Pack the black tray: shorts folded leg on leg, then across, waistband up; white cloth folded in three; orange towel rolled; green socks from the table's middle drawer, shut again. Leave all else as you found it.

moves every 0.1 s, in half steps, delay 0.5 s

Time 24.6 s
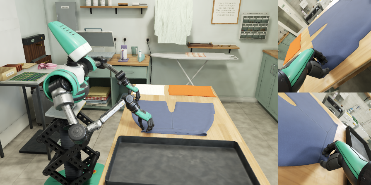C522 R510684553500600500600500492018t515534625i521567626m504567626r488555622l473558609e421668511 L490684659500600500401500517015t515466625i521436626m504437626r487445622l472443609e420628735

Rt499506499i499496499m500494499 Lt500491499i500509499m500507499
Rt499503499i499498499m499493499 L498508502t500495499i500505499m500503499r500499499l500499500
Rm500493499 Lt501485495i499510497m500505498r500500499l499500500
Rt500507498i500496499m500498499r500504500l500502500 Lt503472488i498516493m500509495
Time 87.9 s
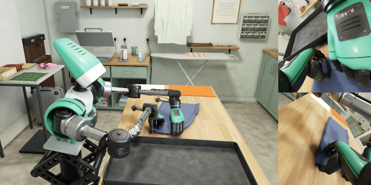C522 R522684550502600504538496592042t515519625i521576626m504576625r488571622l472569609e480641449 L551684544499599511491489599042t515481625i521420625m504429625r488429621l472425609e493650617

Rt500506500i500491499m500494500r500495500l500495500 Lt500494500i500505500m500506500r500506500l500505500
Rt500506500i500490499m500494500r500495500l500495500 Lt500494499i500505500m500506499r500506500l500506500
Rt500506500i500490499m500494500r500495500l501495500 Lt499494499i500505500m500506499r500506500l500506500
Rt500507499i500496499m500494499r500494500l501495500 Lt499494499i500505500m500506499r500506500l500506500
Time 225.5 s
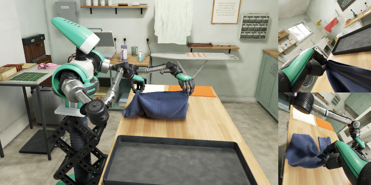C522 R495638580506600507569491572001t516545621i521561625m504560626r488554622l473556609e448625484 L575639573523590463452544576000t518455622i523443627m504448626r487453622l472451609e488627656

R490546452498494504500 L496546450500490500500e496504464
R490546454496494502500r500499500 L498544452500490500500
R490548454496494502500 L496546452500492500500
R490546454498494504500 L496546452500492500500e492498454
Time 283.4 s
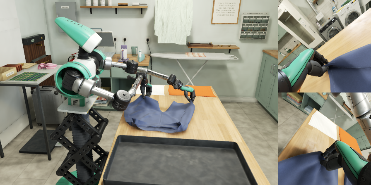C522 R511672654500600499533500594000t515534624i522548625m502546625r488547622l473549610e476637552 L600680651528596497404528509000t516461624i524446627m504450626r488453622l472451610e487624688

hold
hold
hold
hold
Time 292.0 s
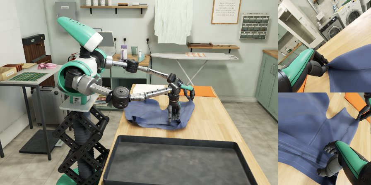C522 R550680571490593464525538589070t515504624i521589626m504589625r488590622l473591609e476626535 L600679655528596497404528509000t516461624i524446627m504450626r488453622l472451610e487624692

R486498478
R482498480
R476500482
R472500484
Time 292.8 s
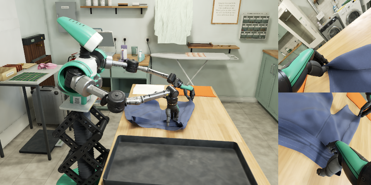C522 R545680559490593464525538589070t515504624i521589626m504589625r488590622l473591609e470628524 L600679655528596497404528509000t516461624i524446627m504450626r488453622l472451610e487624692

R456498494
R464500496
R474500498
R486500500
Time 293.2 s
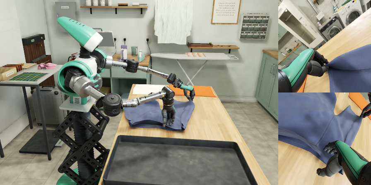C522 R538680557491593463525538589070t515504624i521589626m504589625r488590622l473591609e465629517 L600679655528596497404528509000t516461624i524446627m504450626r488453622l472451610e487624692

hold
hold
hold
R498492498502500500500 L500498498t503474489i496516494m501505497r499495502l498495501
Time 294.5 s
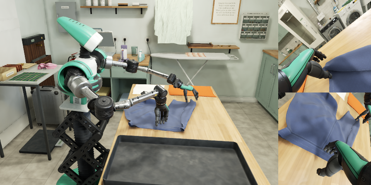C522 R528674554491595470527532591070t515504624i521589626m504589625r488590622l473591609e456629507 L601679654530595497405530509089t515503626i523400626m504398627r485401624l470401605e487625692

R484484498508502498500 L506496494498500494500
R484488498508504498500 L506496496
R482492500508504498500 L506498496500500496500
R480492500508504498500 L506498496500500494500
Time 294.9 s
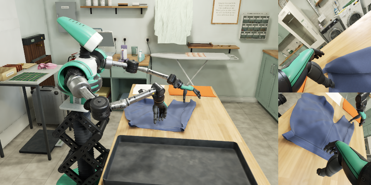C522 R526669552493597476528525593070t515504624i521589626m504589625r488590622l473591609e452628503 L602679653532595497406532509096t515512623i521394624m504393625r487394622l472397603e488625691

R478492502506504498500 L506498496
R476492502506504498500 L506496494500502494500
R474492502508504496500 L508496494
R472492500508504496500 L506498494500500496500
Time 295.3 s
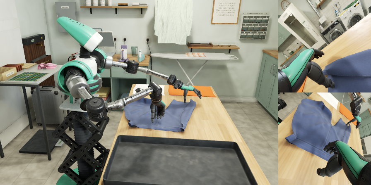C522 R522666552494598482531519593070t515504624i521589626m504589625r488590622l473591609e448627500 L603678652535594496407535509096t515512623i521394624m504393625r487393621l472397603e488626690

R470494500508504498500 L508496494500498494500
R470492502506504498500 L508496494498500494500
R470494502506502498500 L508498496498500494500
R468496504508502498500 L508498496
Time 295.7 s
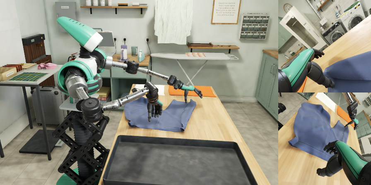C522 R518665553496599487534514593070t515504624i521589626m504589625r488590622l473591609e442627497 L605678651538592496408539509096t515512623i521394624m504393625r487393621l472397603e488626689

R466496502508504498500 L508498496500500496500
R464496502508504498500 L510494494500500494500
R462498502508504498500 L510496494500500494500
R462498504506504498500 L510496492500500496500
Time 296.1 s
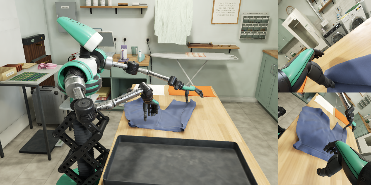C522 R512663553498600492536509593070t515504624i521589626m504589625r488590622l473591609e436625493 L607677650542591495410542509096t515512623i521394624m504393625r487393621l472397603e488627687

R470498502504504498500 L508496496500500496500
R478500502504502500500 L506496498
R488500502
hold
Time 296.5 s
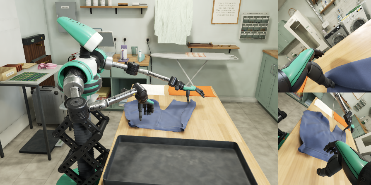C522 R505663554499600497539503592070t515504624i521589626m504589625r488590622l473591609e427622490 L609677648545589495411545509096t515512623i521394624m504393625r487393621l472397603e489628684

hold
L500500500
hold
hold
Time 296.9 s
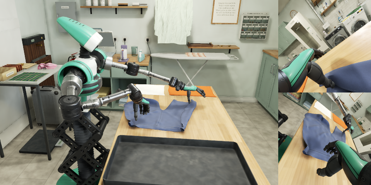C522 R500663554500600500540500592070t515504624i521589626m504589625r488590622l473591609e422619488 L610676648546589495412546509096t515512623i521394624m504393625r487393621l472397603e489628682

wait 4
Lt500498500
Lt500496500
Lt500496501
hold
Lt500498501
hold
Lt500499500
hold
hold
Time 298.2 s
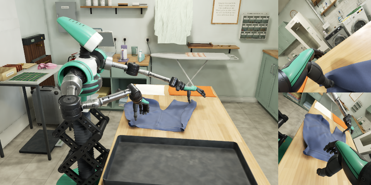C522 R500663555500600500540500592070t515504624i521589626m504589625r488590622l473591609e422619488 L610676648546589495412546509096t515509623i521394624m504393625r487393621l472397603e489628682

hold
hold
Lt501500500
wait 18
Lt500499500
hold
hold
hold
hold
hold
Lt499503500
Lt499504500
hold
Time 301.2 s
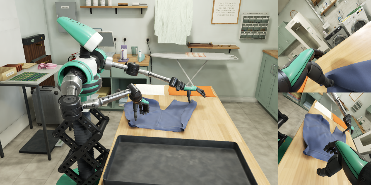C522 R500663555500600500540500592070t515504624i521589626m504589625r488590622l473591609e422619488 L610676648546589495412546509096t516508623i521394624m504393625r487393621l472397603e489628682

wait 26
R500498500 L500498500
Re498496498 L500496500e502502508
R500496500e500502496 Le504508516
Re500514496 L500498500e504516522
R500496500e502524496 Le506522526
Re502528496 L502496500500500498500e508522528
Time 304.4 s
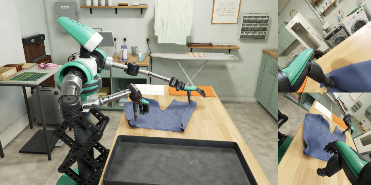C522 R500663555500600500540500592070t515504624i521589626m504589625r488590622l473591609e422619488 L610676648546589495412546509096t515512623i521394624m504393625r487393621l472397603e489628682

Re504532496 Le508526530
Re506532496 Le508528528
Re506532496 L500498502e508528526
R500500500e506528498 Le506522520
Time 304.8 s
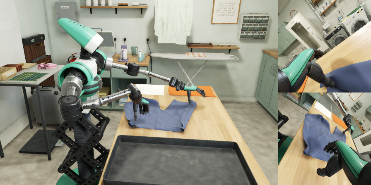C522 R500663554500600500540500592070t515504624i521589626m504589625r488590622l473591609e423621487 L610676648546589495412546509096t515512623i521394624m504393625r487393621l472397603e490630686

Re504524498 L500500500e506518514
L500500500e504512510
hold
hold
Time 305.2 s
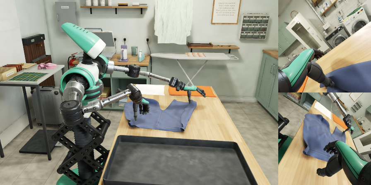C522 R500663554500600500540500592070t515504624i521589626m504589625r488590622l473591609e424627487 L610676648547588495412547509096t515512623i521394624m504393625r487393621l472397603e491636691

hold
hold
hold
L500500500
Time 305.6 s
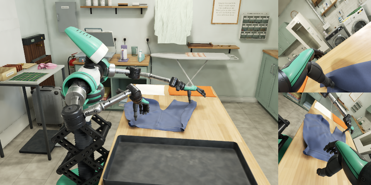C522 R500663554500600500540500592070t515504624i521589626m504589625r488590622l473591609e425631486 L610676648547588495412547509096t515512623i521394624m504393625r487393621l472397603e492639694

hold
hold
hold
hold
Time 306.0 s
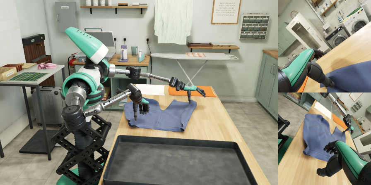C522 R500663554500600499540501592070t515504624i521589626m504589625r488590622l473591609e425631486 L610676648547588495412547509096t515512623i521394624m504393625r487393621l472397603e492639694

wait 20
R492498482 L488486492500502500500
R484496464502498498500 L474474482500504500500
R476494450 L462462468500506498500
R474496450502496500500 L454464456500508498500
R478498460 L456474448500510498500
R486498474 L458490442498512498500
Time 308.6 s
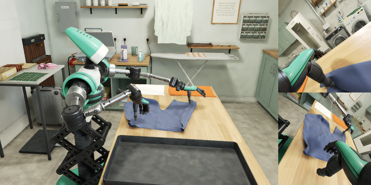C522 R500663554500600499540501592070t515504624i521589626m504589625r488590622l473591609e425631486 L610676648547588495412547509096t515512623i521394624m504393625r487393621l472397603e492639694

R490500482 L462500438498512498500
R492500486500498500500 L460500434500512498500e502502496
R490500486 L460498430500514500500
R490500488 L460496426500514500500
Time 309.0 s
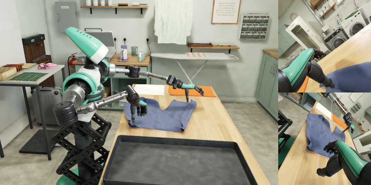C522 R495662545500600501538499592070t515504624i521589626m504589625r488590622l473591609e414623485 L602669640548588493413548513096t515512623i521394624m504393625r487393621l472397603e490638699

R492500490 L462498424498512500500
R494500492 L462498422498512498500
R494500492500498500500 L464500420500512498500e510504470
R494500492 L466500418500512498500e512500466
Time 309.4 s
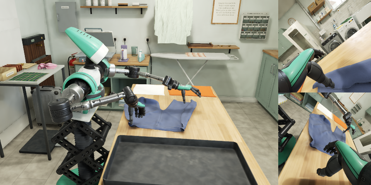C522 R493662541500600501537499593070t515504624i521589626m504589625r488590622l473591609e410620486 L594669627548587489416550520096t515512623i521394624m504393625r487393621l472397603e491638698

R494500492 L468498418500512498500
R494500494 L470500418498512498500
R496498494 L472498418498512498500
R496498494500498500500 L474498420500512498500
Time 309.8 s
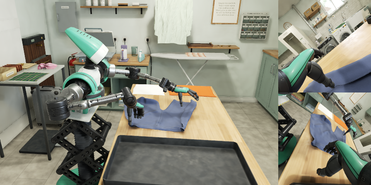C522 R492662539500600501537499593070t515504624i521589626m504589625r488590622l473591609e408619486 L587669612548586484418550527096t515512623i521394624m504393625r487393621l472397603e492640693

R496498494 L474498420500512498500e508496452
R494500494 L478500420498512498500
R494500494 L480500422498512498500
R494500494 L482508426500510500500
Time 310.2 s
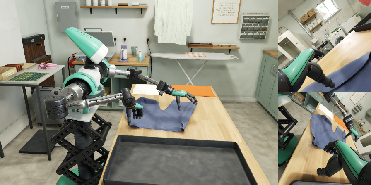C522 R491662538500600501536499593070t515504624i521589626m504589625r488590622l473591609e406617486 L581669595547586480421552533096t515512623i521394624m504393625r487393621l472397603e495641685

R496500494 L486520428500508500500
R496500494 L488534432500506500500
R496500496 L490534446
R496498498 L492526460e496506464
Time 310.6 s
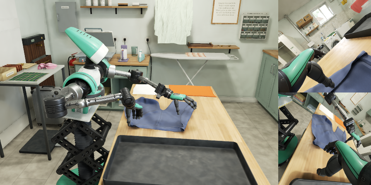C522 R490662536500600501536499593070t515504624i521589626m504589625r488590622l473591609e405616486 L576668578546585475425553540096t515512623i521394624m504393625r487393621l472397603e496641674

L496512480498502500500e498500482
hold
hold
hold
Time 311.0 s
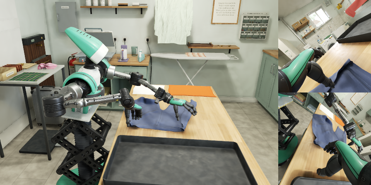C522 R489662535500600501536499593070t515504624i521589626m504589625r488590622l473591609e404615487 L573673564545585473427552544096t515512623i521394624m504393625r487393621l472397603e495644663

L500500500
L502500500
L510500500
L522500498
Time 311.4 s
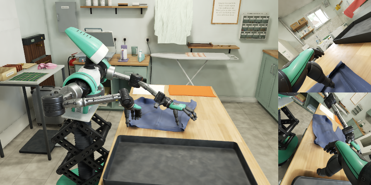C522 R488662535500600501536499593070t515504624i521589626m504589625r488590622l473591609e403615487 L572676560544585472427552544096t515512623i521394624m504393625r487393621l472397603e495644660

R500500500 L534500496
L538500496
L538500498
L534500500500498498500
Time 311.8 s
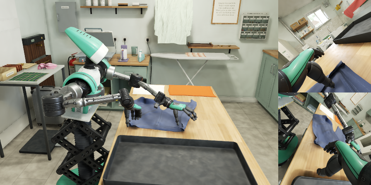C522 R488662535500600501536499593070t515504624i521589626m504589625r488590622l473591609e403615487 L573676560544585472427552544096t515512623i521394624m504393625r487393621l472397603e495644660

L530500508500496498500
L526498518
L524498528500496500500
L524498538500494500500
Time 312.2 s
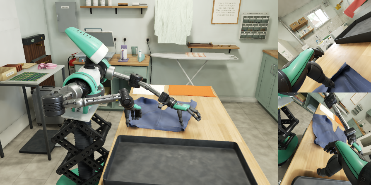C522 R489662535500600501536499593070t515504624i521589626m504589625r488590622l473591609e403615487 L581676559544585472427552544096t515512623i521394624m504393625r487393621l472397603e494642654

L524500544500494500500
L522500546500494500500
L522500544500494500500e506494526
L522500542
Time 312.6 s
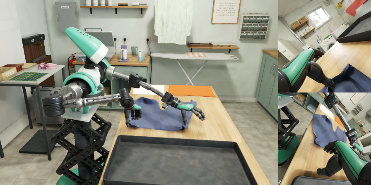C522 R488662535500600501536499593070t515504624i521589626m504589625r488590622l473591609e403615487 L586676562545585473427553543096t515512623i521394624m504393625r487393621l472397603e494641652

L522500540500496500500
L522500540500496500500t500501500
L520500536500496500500
L520500538500496500500
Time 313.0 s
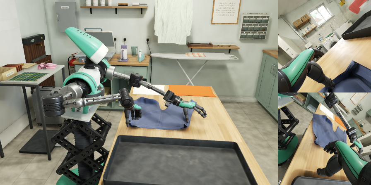C522 R489662535500600501536499593070t515504624i521589626m504589625r488590622l473591609e403615487 L590676570546585475425553540096t515512623i521394624m504393625r487393621l472397603e495642656

L520500538500496500500t500499500
L520500538500494500500
L520500538
L518500538500496500500
